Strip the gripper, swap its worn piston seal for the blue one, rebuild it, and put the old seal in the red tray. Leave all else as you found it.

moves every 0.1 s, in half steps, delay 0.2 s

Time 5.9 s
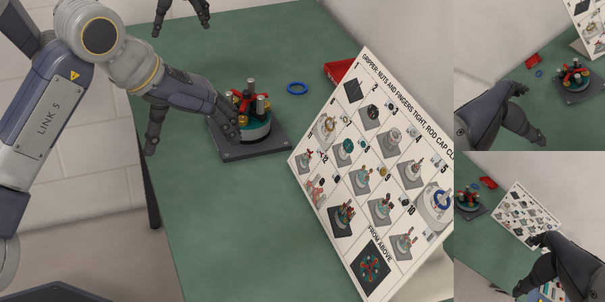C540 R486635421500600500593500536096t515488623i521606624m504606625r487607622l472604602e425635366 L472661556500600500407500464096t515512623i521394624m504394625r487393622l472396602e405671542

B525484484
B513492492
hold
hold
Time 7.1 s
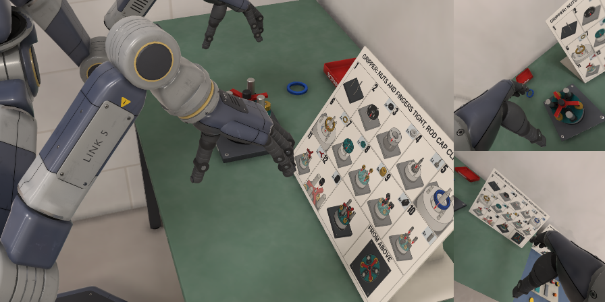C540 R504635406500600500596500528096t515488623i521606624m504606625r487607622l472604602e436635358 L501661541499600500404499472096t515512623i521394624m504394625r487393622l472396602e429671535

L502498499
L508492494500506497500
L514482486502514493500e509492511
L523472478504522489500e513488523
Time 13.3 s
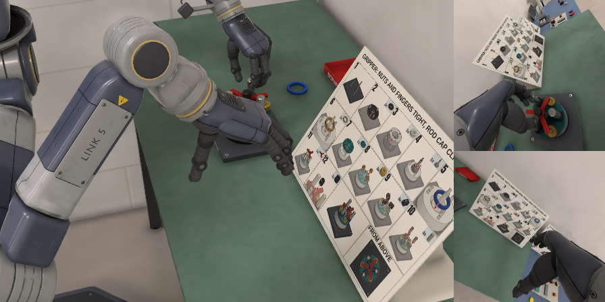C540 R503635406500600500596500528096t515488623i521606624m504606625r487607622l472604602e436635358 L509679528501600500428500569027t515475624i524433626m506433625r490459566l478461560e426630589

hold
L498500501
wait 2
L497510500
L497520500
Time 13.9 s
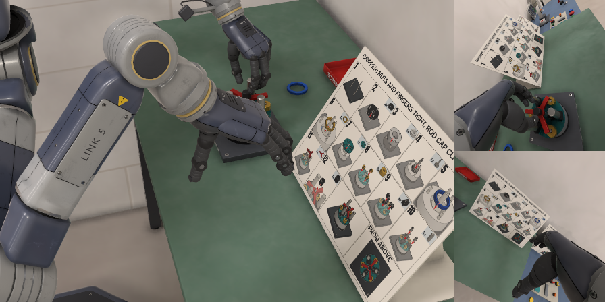C540 R503635406500600500596500528096t515488623i521606624m504606625r487607622l472604602e436635358 L509680528501600500428500569026t515474624i524433626m506433625r490459566l478461560e426630589

L498522501
L498518501
L497514500
L497512500
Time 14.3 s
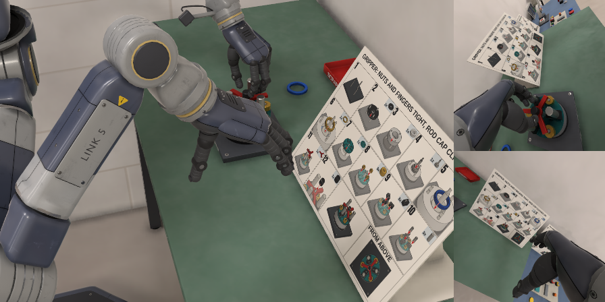C540 R503635406500600500596500528096t515488623i521606624m504606625r487607622l472604602e436635358 L509684528501600500428500569026t515474624i524433626m506433625r490459566l478461560e425632588

hold
Lt500495500i500506500m501503501
L497512503501502504500
Lt500495500i500506500m500504501
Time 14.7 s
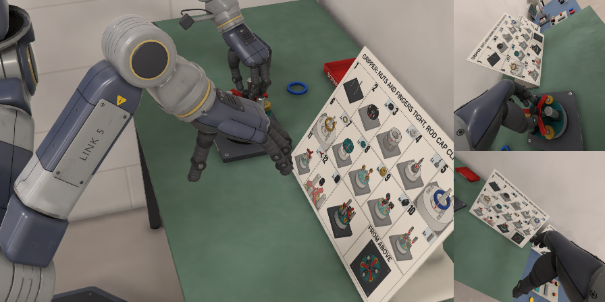C540 R503634406500600500596500528096t515488623i521606624m504606625r487607622l472604602e436635358 L509685528502600499427502569025t515474624i524433626m506434625r490459566l478461560e425634588

Lt500501500i500507500m500505500
L493512501i500506500m500506500
Li500502500m500506500
Li499500499m500505500
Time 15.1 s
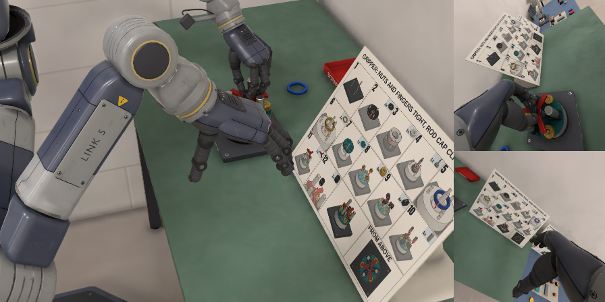C540 R503635406500600500596500528096t515488623i521606624m504606625r487607622l472604602e436635358 L509686528501600499428501569017t515470625i524440626m506438626r490459566l478461560e425634588

Lm500506500
Lt501489498i499508498m500504498r500500499l500500499
Lt501482495i498512497m500507496r500500497l501500497
Lt502477493i498513496m499509494
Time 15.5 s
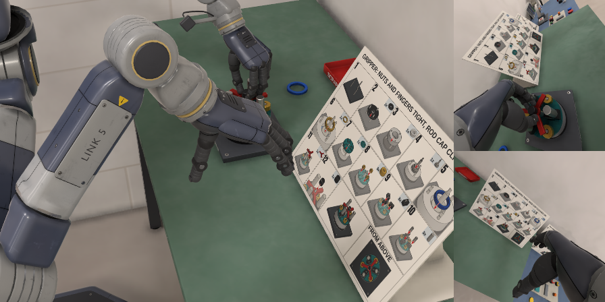C540 R503635406500600500596500528096t515488623i521606624m504606625r487607622l472604602e436635358 L509686528500600500428500569016t515473625i524441626m506443626r490459566l478461560e425634588

Lt501481494i498510496m499508495r500500497
Lt502482494r500500497l501500497
hold
Lt502482494r500500497
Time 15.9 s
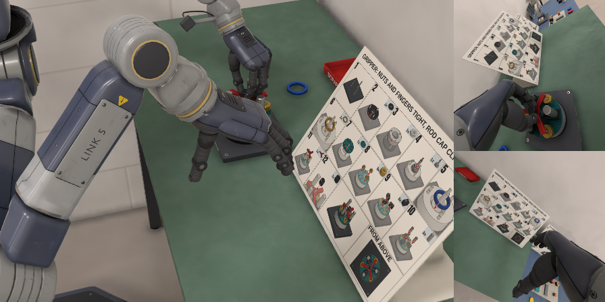C540 R503635406500600500596500528096t515488623i521606624m504606625r487607622l472604602e436635358 L509686528500600500428500569011t515470624i524444626m506443625r490460563l479461557e425634588

L498496501t502481494i497511496r500499497l500500498
L497492500
L497488500m500509496r500499497l500500498
L498488501t502480493i498512495l500499498
L498490501t502479493r500499498
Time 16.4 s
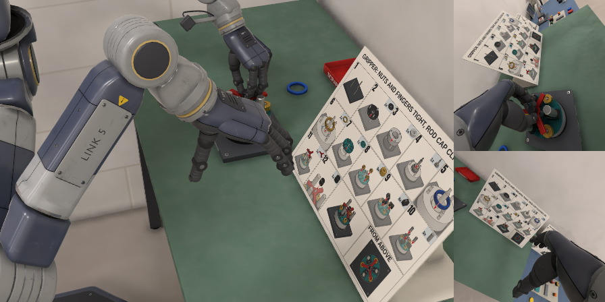C540 R503635406500600500596500528096t515488623i521606624m504606625r487607622l472604602e436635358 L509686528500600500428500569011t515470624i524444626m506443625r490459559l479461554e425634588

L497490500i497513495
L497488500t502476491m499511494l500499499
L497484500i496514494r499499499
L496484501t503476491l500499499e504486505
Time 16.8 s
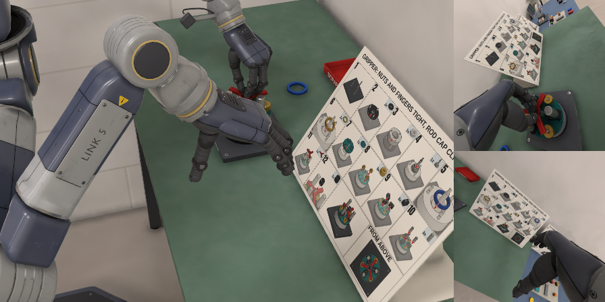C540 R503635406500600500596500528096t515488623i521606624m504606625r487607622l472604602e436635358 L509685528500600500428500569011t515469624i524444626m506443625r490458557l478460552e425633588

L497480500
L498482501
hold
hold
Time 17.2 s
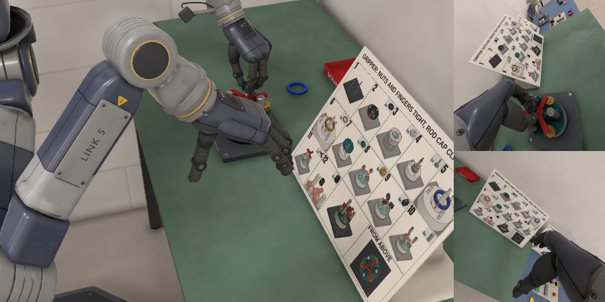C540 R503635406500600500596500528096t515488623i521606624m504606625r487607622l472604602e436635358 L509681528500600500428500569011t515469624i523444626m505444625r490458556l478458551e426631589

hold
L497492500t501480493i498513495m500507497r500499500
L495484507500498500500t501483495i498511496m500506498
L490486535500490500500t501485495i499510496m500504498
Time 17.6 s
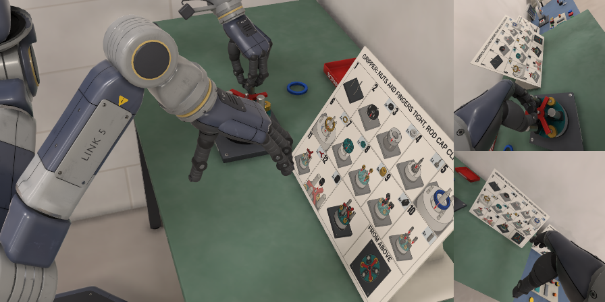C540 R503634406500600500596500528096t515488623i521606624m504606625r487607622l472604602e436635358 L509680528500600500428500569011t515469624i523444626m505444625r490458556l478458551e426630589

L482494566500482500500t501487496
L476508590500478500500t501488497i498509497e439504527
L475524601500476500500t501489497e432508525
L475534601500474500500t501489497i498508497m500504498e433516516
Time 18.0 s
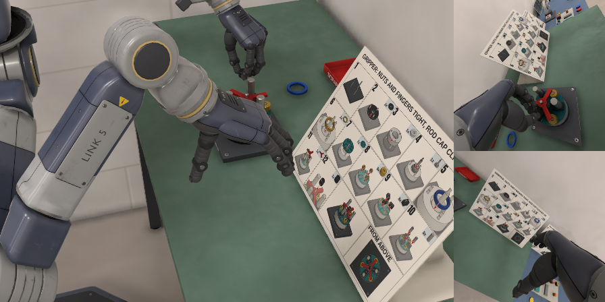C540 R503635406500600500596500528096t515488623i521606624m504606625r487607622l472604602e436635358 L507678537500600500422500562011t515469624i524444625m506443625r490457556l478458551e421630592

L473540600500474500500m501503499e435522509
L475542598500474500500t501489497i499508497e440520506
L475544598500474500500e447520502
L475542598502474499500t502490497e453520500
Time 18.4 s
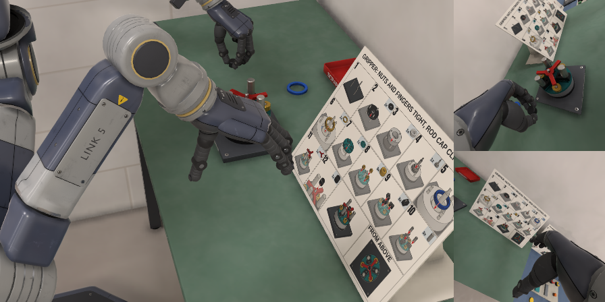C540 R503634406500600500596500528096t515488623i521606624m504606625r487607622l472604602e436634358 L501686560500600499411500546012t514470624i524444626m506443625r490457556l478458551e406633596

L473542600503476500500e459518497
L475542598500476500500e466518494
L475542598500474500500e471516493
L475542598500474500500e478516492
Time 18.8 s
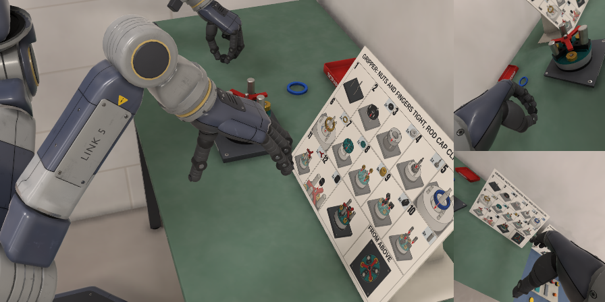C540 R503634406500600500596500528096t515488623i521606624m504606625r487607622l472604602e436635358 L496695581500600500404500528012t515470624i524444626m507443625r490457556l478458551e395637595

L475542596500476500500e485516491
L481542578502480499500e494516492
L486540555503484500500t502490498
L492530528
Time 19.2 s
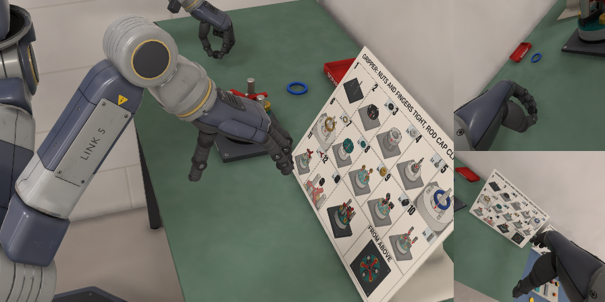C540 R503634406500600500596500528096t515488623i521606624m504606625r487607622l472604602e436635358 L490705603500600499400500510012t515470624i524444626m507443625r490457556l478458551e389641594

L496520508
L499514498m499502499
L499508498t502492498i498506498
Lt501497500i499502500m500501500
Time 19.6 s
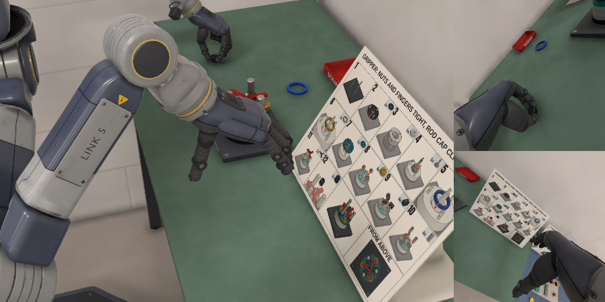C540 R503634406500600500596500528096t515488623i521606624m504606625r487607622l472604602e436635358 L489711608500600500400500505012t515471624i524444626m507443625r490457556l478458551e390644592

Lt500501500i500499500m501499500
L499500498t500502500i500498500m501498500
Lt500503500i500497500m500496500
Lt500504500i500496500m500495500
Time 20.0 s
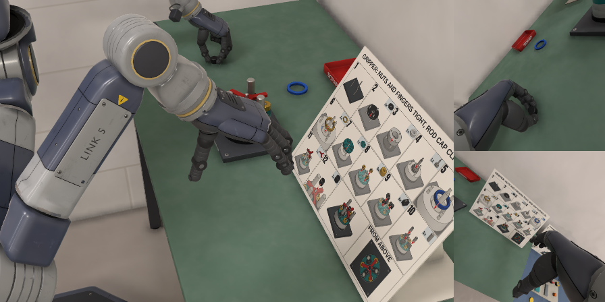C540 R503634406500600500596500528096t515488623i521606624m504606625r487607622l472604602e436635358 L489712608500600500400500505014t515472625i524443626m506442626r490457556l478458551e390645592

Lt500506500i500489500m500491500r500502503l500501504
Lt500503500i500489499r500501503l500501503
Lt500499500i500492500r500502506l501502506
Li500498500l501500503
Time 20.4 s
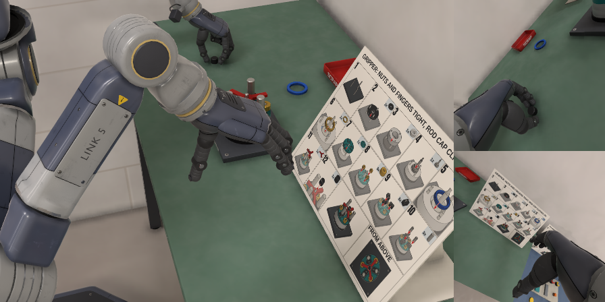C540 R503634406500600500596500528096t515488623i521606624m504606625r487607622l472604602e436635358 L489712608500600500400500505024t515476625i524438626m507437625r490457556l478459551e390645592

Ll500500503
Lr500500502l500500502
Lr500500502
Lr500500502
Lm499500500r500500502l501500501
L497494500
